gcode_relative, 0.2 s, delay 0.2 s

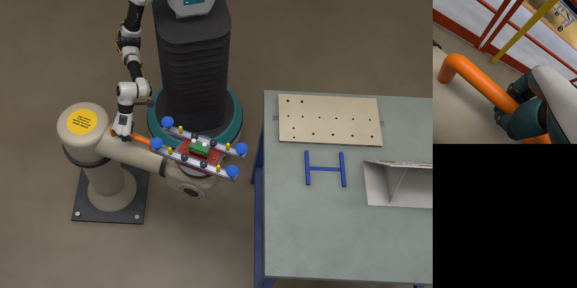R 431 -358 784, 0 0 -100, 91 -42 0, 0, tips 17 42 122, 22 50 124, 5 37 117, -10 43 56, -22 42 51. Base. Camera 1438 -248 2524, -46 12 -88, 22 98 2

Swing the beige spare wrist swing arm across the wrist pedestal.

G91 G1 X9.9 Y-10.0 Z-0.2 A-0.3 B0.2 C-2.8 S0.0
M100 (base) 0.3 -0.2 0.0
